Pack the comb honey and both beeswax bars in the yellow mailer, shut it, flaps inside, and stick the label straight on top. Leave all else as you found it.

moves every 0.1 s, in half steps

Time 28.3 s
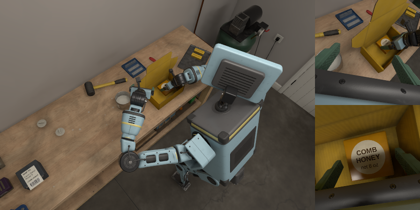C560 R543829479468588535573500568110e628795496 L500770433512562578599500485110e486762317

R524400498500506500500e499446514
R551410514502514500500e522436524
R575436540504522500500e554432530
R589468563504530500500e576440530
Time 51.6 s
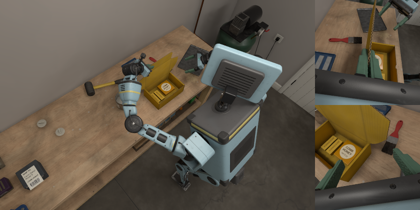C560 R574797501421561508504493600102e693776498 L514770473559553561565514426002e489767369

L514506479547500542500e474518426
L516512477556500551500e474524418
L516518477562500555500e479532416
L516524479564502557500e486538427
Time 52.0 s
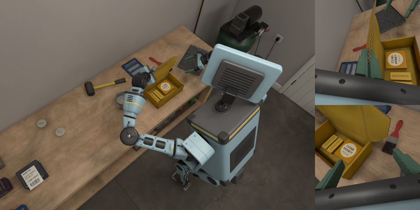C560 R574797501421561508504493600102e693776498 L518772468540541582551564443002e484772353

R500498500 L516526481562502557500
L511530487560502555500
L511532489558502553500e501562460
L511530491554502550500e508582473
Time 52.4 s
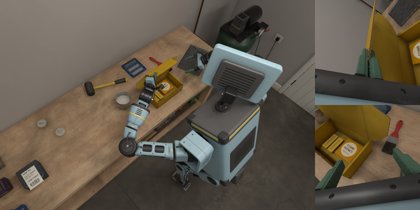C560 R574798501421561508504493600102e693776498 L521778465529514595518596480002e483782341

L506528494549502544500e513584483
L504518498532502529500
hold
hold
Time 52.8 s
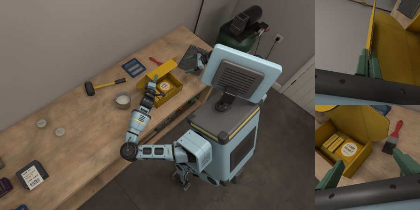C560 R574797501421561508504493600102e693776498 L522781464529501596502600498002e485794338

hold
hold
hold
L498500504
hold
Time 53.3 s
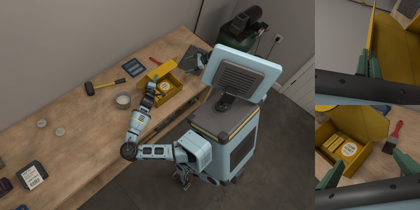C560 R574797501421561508504493600102e693776498 L522781464529501596502600498002e485793338

hold
hold
R500500500500500500460 L498492502487500489540
L496482500472498474540
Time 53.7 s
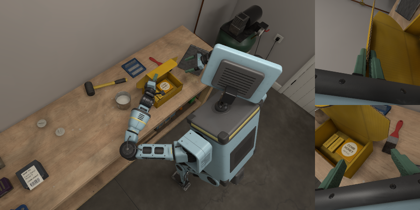C560 R574797501421561508504493600087e693776498 L521780465529506595508599491015e485791339

L492476495459498463540
L487472487453500456540
L476462472451500456500
L469456457455500460500
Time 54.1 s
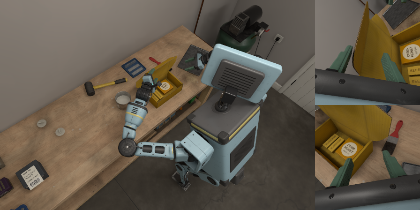C560 R574797501421561508504493600062e693776498 L517773461534529590536584459062e483778339

R500500500 L464450443465500467500
L463454439474500474500
L467476457486492479500
R500500504500502502500 L471502482493480481500
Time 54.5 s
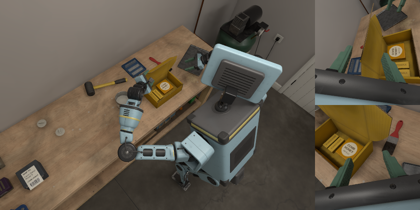C560 R574797501421561508504493600062e693776498 L510766451537537586553568448062e483773332

R501494518498510504500 L465520491496464476500
R501488534498520506500 L457526489498454470500
R501484542499524508500 L461524487498458472500
R501484542499524508500 L467518489498468478500
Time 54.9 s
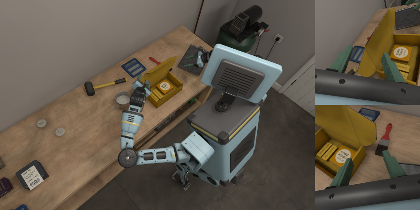C560 R574795508420557518519494598062e694776497 L502771448517534593577554466062e484773324

R502486544499524508500 L471516492498472480500e504492478
R502486544499524508500 L473518492499472482500
R500486544499526510500 L473516492499472482500
R500486544499526510500 L473518490498472480500
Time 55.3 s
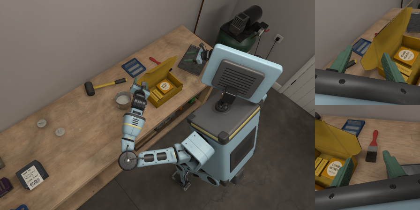C560 R574792518421552533537497593062e694776497 L496775447502533594589542483062e484772320

R500486544499524508500 L471516490498472480500
R498486544499524508500 L471518490498470480500
R486498545499522508500 L461526485498460474500
R472510544500518506500 L451532480497448466500
